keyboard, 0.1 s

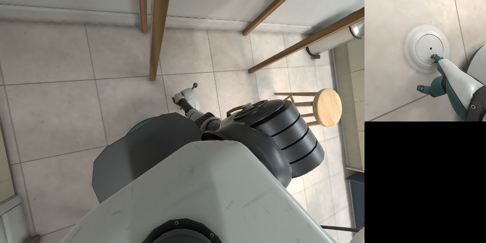R 238 944 204, -41 84 35, 65 54 -54, 96, tips 20 28 125, 26 140 100, 0 142 109, -17 142 101, -34 117 93. Base. Head -35 65. Camera 1015, 27 96 2, 96 -27 0

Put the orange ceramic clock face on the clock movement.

B 22 24 -2.5
